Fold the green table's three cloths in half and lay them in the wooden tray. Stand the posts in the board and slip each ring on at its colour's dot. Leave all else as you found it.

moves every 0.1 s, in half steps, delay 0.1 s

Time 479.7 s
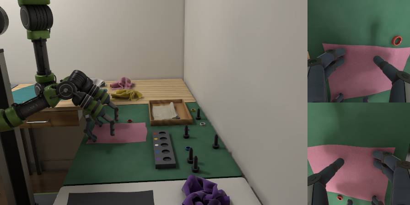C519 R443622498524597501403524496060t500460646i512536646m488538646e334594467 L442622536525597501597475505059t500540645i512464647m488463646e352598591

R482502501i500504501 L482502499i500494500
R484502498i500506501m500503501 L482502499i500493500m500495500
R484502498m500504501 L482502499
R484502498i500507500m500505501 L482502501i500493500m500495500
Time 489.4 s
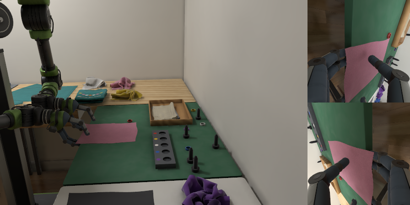C519 R421623497572570503430572497040t500471645i512528647m488527647e336573419 L419623535572570504570428503039t500529645i512472646m488472646e350593617

R498488500 L500488502
hold
R500496502
hold
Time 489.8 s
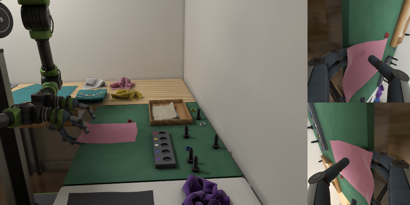C519 R421621497572570503430572497040t500471645i512528647m488527647e336573418 L419621535572570504570428503039t500529645i512472646m488472646e350593617

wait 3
R498500500t500504500i500495500m500495500 L498500500t500496500i500504500m500503500
Rt500505500i500494500 Lt500495500i500505500m500504500
R496502501t500505500m500494500 L496502501t500495500m500504500
R494504501t500505500i500494500m500494500 L494504501t500495500i500504500m500504500
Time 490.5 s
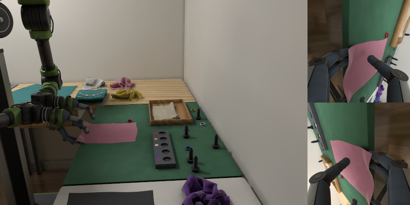C519 R421621497572570503430572497034t500474645i512525647m488524647e336573418 L419621535572570504570428503034t500526645i512475646m488474646e350593617

R494504501t500505500i500494500m500495500 L494504501t500495500i500505500m500504500
R494504499t500505500i500494500m500494500 L494504501t500495500m500504500
R494504499t500505500i500494500m500494500 L494504499t500495500i500504500m500504500
R494504501t500505500i500494500m500494500 L492504499t500495500i500505500m500504500
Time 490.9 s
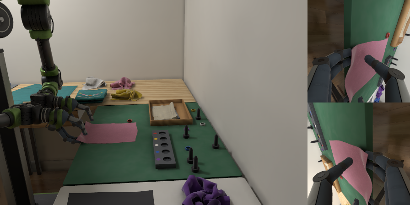C519 R420622497572570503430572497022t500480645i512518647m488518647e338573417 L418622535572570504570428504024t500520645i512480646m488479646e350593617

R494504501t500505500i500494500m500494500 L492504499t500495500m500504500
R494504501t500505500i500494500m500494500 L494504501t500495500i500505500m500504500
R492504501t500505500i500494500m500494500 L494504501t500495500i500505500m500504500
R492504501t500505500i500494500m500494500 L494504501t500495500i500505500m500504500
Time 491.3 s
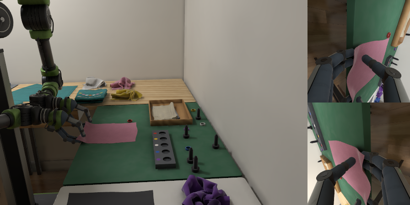C519 R419623497572570503430572497009t500486645i512512647m488511647e341573416 L417623535572570503570428503013t500514645i512485646m488483646e351593617

R494504501t500505500i500494500m500494500 L494504501t500495500i500505500m500504500
R496504501t500505500i500494499m500494499 Lt500495500i500505500m500504500
Rt500505500i500494499m500494499 L496502501t500495500i500505500m500504500
Rt500506499i500495499 Lt500495500i500505500m500504500
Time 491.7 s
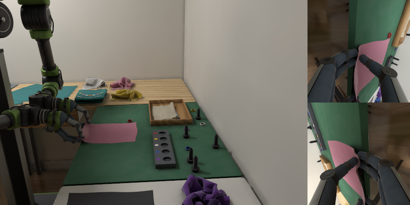C519 R418623497572570503430572497000t500491646i512505647m488505647e344573415 L417623535572570504570428503002t500508645i512490647m488488646e351593617

Rt500504499 Lt500495500i500505500m500504500
Rt500507497i500494497m500494497 Lt500495500i500506500m500505500
Rt500512494i500490495m500490495 Lt500498499i500507499m500505500
Rt500516492i500487494m500487494 Li500508498m500506499
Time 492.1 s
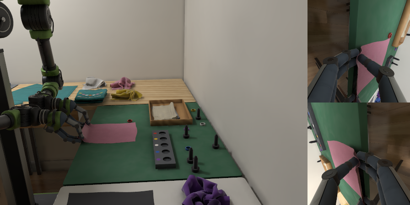C519 R418623497572570503430572497000t500492647i512504648m488504648e344573415 L416623535572570504570428503000t500506647i512492648m488490647e351593617

Li500504498m500507499
Lm500507499
Lm500507499
Lt500491496i500508497m500505497
Lt500486493i500512495m500508495
Lt500483492i500515494m500511494
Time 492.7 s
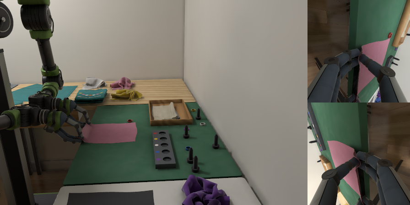C519 R418623497572570503430572497000t500492646i512504647m488504647e344573415 L416623535572570504570428503000t500508647i512494648m488495648e351593617

Lt500484492
hold
hold
hold
hold
Rt500515493
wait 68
R502498500 L502498502
R504496499500500502500 L505496503500500502500
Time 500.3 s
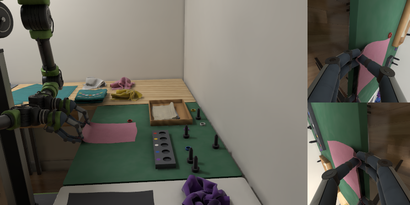C519 R418623497572570503430572497000t500492646i512504647m488504647e344573415 L416623535572570504570428503000t500506646i512495648m488495647e351593617

R508494501499500504500 L509494503499500504500
R512490500499500506500 L512490502499500506500
R516488502499500508500 L517488504499500508500
R520486501500500510500 L521484503500500510500
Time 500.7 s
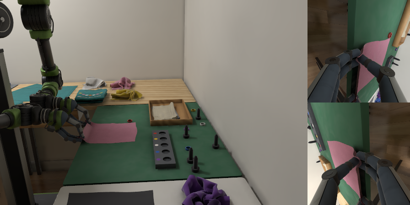C519 R419623497570571503429570497000t500492646i512504647m488504647e339573417 L418623535570571503571430504000t500506646i512495648m488495647e350593617

R523484503500500510500 L523484505500500510500
R525482502500500510500 L525482502500500510500
R527482502500500512500 L527482502500500512500
R529480502500500512500 L529480504500500512500
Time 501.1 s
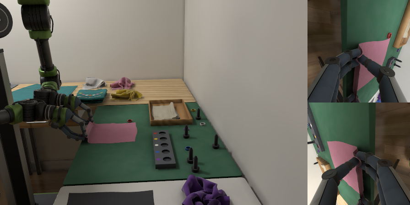C519 R422621497566575502425566496000t500492646i512504647m488504647e327574424 L421620535566575503575434504000t500506646i512495648m488495647e348593616

R531478501500500514500 L531478503500500514500
R533476501500500514500 L531476505498500514500
R535474501500500516500 L533474503498500516500
R535474501500500516500 L535474503498500516500
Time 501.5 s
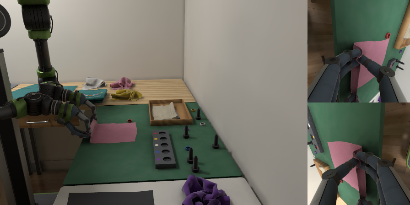C519 R427618497560580502420560496000t500492646i512504647m488504647e319577435 L426617535560580503580440504000t500506646i512495648m488495647e346594612

R537472503500500516500 L535476503498500516500
R535474503500500516500 L535476505500500516500
R535474501501500518500 L535476505499500518500
R535474501499498518500 L535476503499500518500
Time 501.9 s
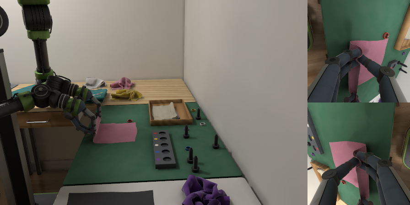C519 R433614498552585502415552497000t500492646i512504647m488504647e318582447 L431614536552585502585448504000t500506646i512495648m488495647e345596606

R533476501498498516500 L531478503500500516500
R529478502500498514500 L527480504500500514500
R523484503500500510500 L521484503500500510500
R514488502499500508500 L514488502
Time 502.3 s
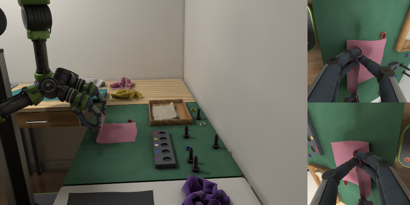C519 R438611498544590502410544496000t500492646i512504647m488504647e323588457 L436610536544590502590456504000t500506646i512495648m488495647e347597599

R508492501 L508492501501500504500
R502494500500500502500
L500498502
R500498500
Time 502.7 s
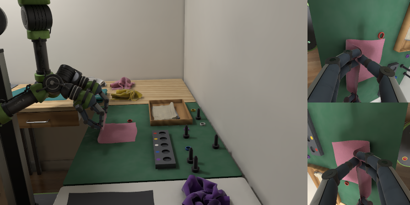C519 R440609498541591502409541496000t500492646i512504647m488504647e326590461 L438609536541591502591459504000t500506646i512495648m488495647e349597596

hold
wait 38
R502496500 L500496502
R504494499500500502500 L504494501500500502500
R510488500501500504500 L510488502499500504500
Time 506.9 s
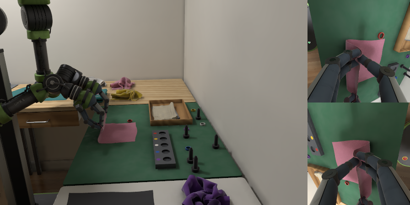C519 R440609498541591502409541496000t500493646i512504647m488504647e326590461 L438609536541591502591459504000t500506646i512495648m488495647e349598596

R516482502499500506500 L517484504499500506500
R524476500499502508500 L525476502499500508500
R531470501500502510500 L531470503500500510500
R536464501500502512500 L537464503500500512500
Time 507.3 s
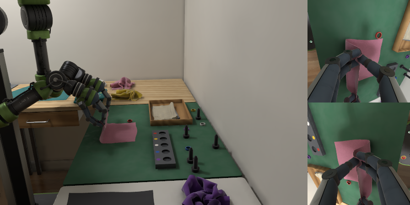C519 R443606498537593502407537496000t500493646i512504647m488504647e331592464 L441606536537593501593463504000t500506646i512495648m488495647e351598593

R541460502500502514500 L541460504500500512500
R545458501500502514500 L543458504500500514500
R545458501500504514500 L543458504500500514500
R545456501500504514500 L543456504500500514500
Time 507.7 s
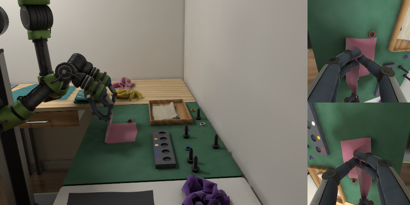C519 R450600498529596501404529498000t500493646i512504647m488504647e348597473 L449599536529596501596471504000t500506646i512495648m488495647e361598583

R543456502500504514500 L543456504500500514500
R543454502500502514500 L543456504500498512500
R541454502500502512500 L541456504500498512500
R541454502500504510500 L541456504500498510500
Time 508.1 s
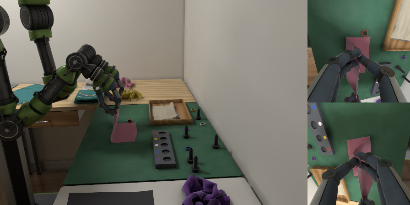C519 R456594499523597501403523499000t500493646i512504647m488504648e361598477 L455593537522597501597478504000t500506646i512495648m488495647e370596577

R539454502500504510500 L539454504499498508500
R539454502499504508500 L539452504499498508500
R539452502499504508500 L537452504499498508500
R538452500499504508500 L539452504499498506500
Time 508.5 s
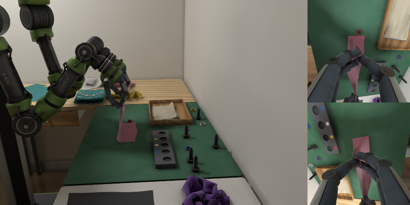C519 R464586499517599501401517501000t500493646i512504647m488504648e380596483 L462585537516599501598484506000t500506646i512495648m488495647e383592570

R538452500501504506500 L539454502499498506500
R538454500501504506500 L537454503499498506500
R537454503501504506500 L535454505499498506500
R535454503499504506500 L533452505499498506500
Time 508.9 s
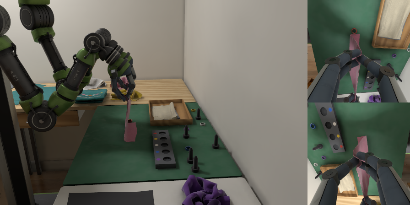C519 R470579499513599501401513503000t500493646i512504647m488504648e390593485 L468579537513599500599487507000t500506646i512495648m488495647e391589566

R533452503499504506500 L533454505
R529454504 L531454505501496504500
R527454504501502504500 L527456506
R525456504500502502500 L523454507500496502500
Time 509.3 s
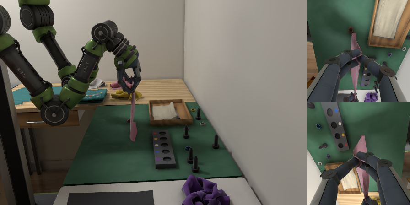C519 R475572500510599500401510505000t500493646i512504647m488504648e401588488 L474572538510600500599490508000t500506646i512495648m488495647e400584563

R523456505 L521456507500496502500
R520460509 L520460511
R516462514500500502500 L517464516498496502500
R513468522 L514470524
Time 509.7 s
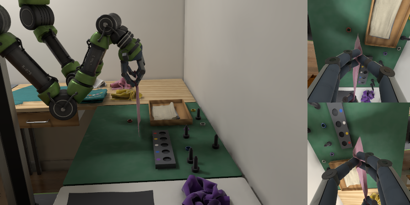C519 R479565501509600501401509505000t500493646i512504647m488504648e409584490 L477565539509600501599491509000t500506646i512495648m488495647e406579561

R511474531498498502500 L511474533500496502500
R508482539498498502500 L506482542500496502500
R505486548 L505486548
R504492552500498502500 L502492556500496502500
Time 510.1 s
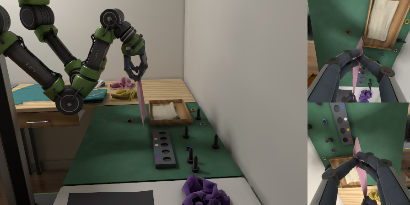C519 R481561506507600500400507504000t500493646i512504647m488504648e414580493 L480561544507600500599493511000t500506646i512495648m488495647e411576562

R501496559500496502500 L501496559
R501498559 L499498561500496502500
R501498561500496502500 L499498561
R501498559 L499498561500496502500
